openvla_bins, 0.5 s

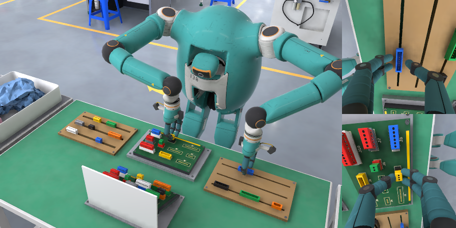R 5 84 1280, 1 78 63, 48 -55 68, 10, tips 0 -14 145, 12 12 147, -12 13 146. L 279 197 1178, 1 79 61, -45 55 -70, 26, tips 0 22 146, 12 -21 147, -12 -21 147. Base. Camera 880, 2 -81 -58

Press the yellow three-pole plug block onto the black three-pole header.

128 129 128 128 128 128 0 128 131 126 128 125 127 128 126 127 128 131 130 128 128 128 53 128 128 128 128 128 128 128 128 128 128 128 128
